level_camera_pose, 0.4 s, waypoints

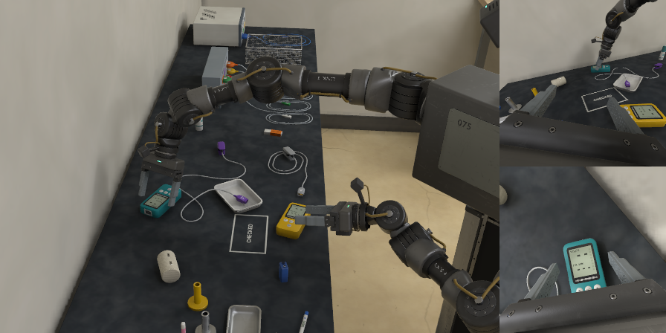R -247 1035 1469, -20 91 -37, -88 0 47, 92. L 154 924 1243, -94 19 29, 34 34 88, 95. Camera 1075, 1 53 85, 100 -2 0
R438759617480591463412500547092 L538731561406519529534534588095

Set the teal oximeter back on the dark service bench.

R441741623480591463412500547092 L539731561
